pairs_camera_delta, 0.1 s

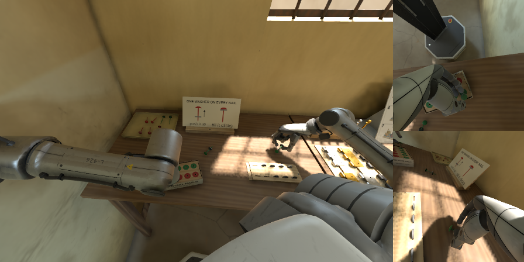R 388 75 689, -14 81 57, -69 -49 53, 5, tips 17 36 122, 19 66 124, 6 47 80, -10 44 71. L -131 135 551, -34 -6 94, -26 -96 -15, 18, tips 16 -33 134, 26 -68 135, 7 -68 135, -10 -43 71. Base. Head -34 43. Camera 1387, 0 -73 -68

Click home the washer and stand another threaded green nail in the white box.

R: position x=+0 y=+0 z=+0 rotation rx=+0.0 ry=+0.0 rz=+0.1 grip=+1 thumb thumb_x=+0 thumb_y=+0 thumb_z=+0 index index_x=+0 index_y=+0 index_z=+1 middle middle_x=+0 middle_y=+0 middle_z=+0 ring ring_x=+0 ring_y=+0 ring_z=-1 | L: position x=+4 y=-9 z=-20 rotation rx=+0.0 ry=-0.1 rz=+0.0 grip=+1 thumb thumb_x=+0 thumb_y=+0 thumb_z=+0 index index_x=+0 index_y=-1 index_z=+0 middle middle_x=+0 middle_y=+1 middle_z=+0 ring ring_x=+0 ring_y=+0 ring_z=+1 | base forward=+0 left=+0 turn_left=+0.0
